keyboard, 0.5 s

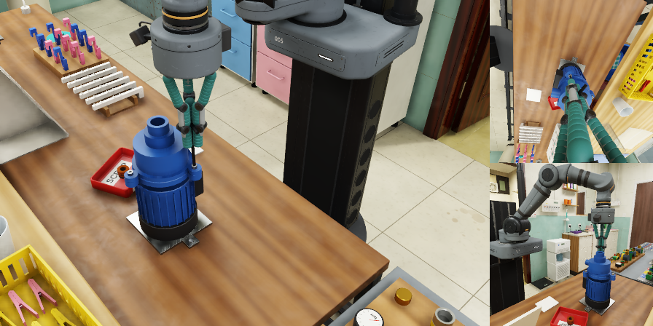R -81 512 674, -1 100 -1, 19 -1 -98, 4. Base. Camera 732, 1 64 77, 100 -1 0

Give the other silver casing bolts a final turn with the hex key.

> d2 w1 e64 l1 x4
